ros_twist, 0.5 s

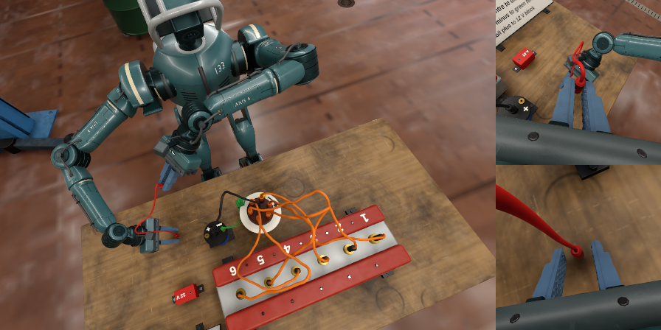R 496 -303 827, 12 64 -76, 98 -20 -1, 32. L 444 -201 1146, 32 -70 -64, -91 -41 -1, 10. Base. Camera 743 -35 1711, -42 9 -90, 35 93 -7

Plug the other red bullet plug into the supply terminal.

right_twist: {linear: {x: 0.000, y: 0.001, z: -0.001}, angular: {x: 0.00, y: 0.00, z: 0.00}}
right_gripper: {position: 0.000}
left_twist: {linear: {x: 0.000, y: 0.000, z: 0.000}, angular: {x: 0.00, y: 0.00, z: 0.00}}
left_gripper: {position: 0.000}
cmd_vel: {linear: {x: 0.000, y: 0.000}, angular: {z: 0.000}}
